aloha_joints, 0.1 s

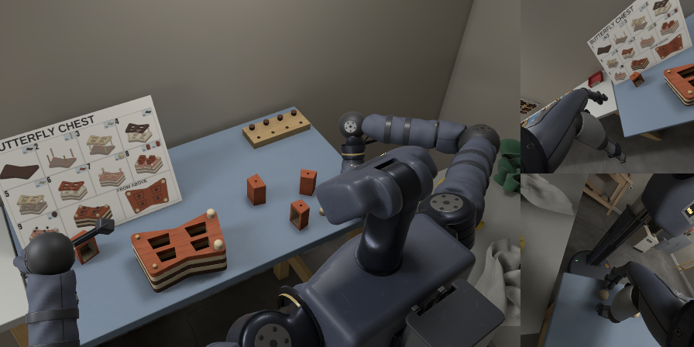R joints 72 67 -82 104 115 -98 -112, 372 -310 16, 0 0 -100, -87 50 0, 35, tips 15 22 125, 24 71 125, 7 72 125, -10 40 66, -21 39 59. L joints 122 94 -89 117 85 -87 27, 421 450 252, 1 0 -100, -100 -10 -1, 96, tips 15 13 123, 24 -105 124, 6 -106 126, -10 -40 66, -21 -39 59. Torso joints 671. Base. Camera -297 500 1147, 57 -42 -71, -58 -81 1
[2.124, 1.646, -1.558, 2.040, 1.486, -1.516, 0.476, 1.00, 0.015, 0.013, 0.123, 0.024, -0.105, 0.124, 0.006, -0.106, 0.126, -0.010, -0.040, 0.066, -0.021, -0.039, 0.059, 1.265, 1.162, -1.435, 1.814, 2.009, -1.712, -1.956, 0.36, 0.015, 0.022, 0.125, 0.024, 0.071, 0.125, 0.007, 0.072, 0.125, -0.010, 0.040, 0.066, -0.021, 0.039, 0.059, 0.671, 0.000, 0.000, 0.000]

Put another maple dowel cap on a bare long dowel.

[2.124, 1.646, -1.558, 2.040, 1.486, -1.516, 0.476, 1.00, 0.015, 0.012, 0.122, 0.024, -0.105, 0.125, 0.006, -0.106, 0.125, -0.010, -0.040, 0.066, -0.021, -0.039, 0.059, 1.264, 1.162, -1.434, 1.814, 2.009, -1.712, -1.956, 0.34, 0.015, 0.025, 0.125, 0.024, 0.069, 0.125, 0.007, 0.070, 0.125, -0.010, 0.040, 0.066, -0.021, 0.039, 0.059, 0.671, 0.000, 0.000, 0.000]
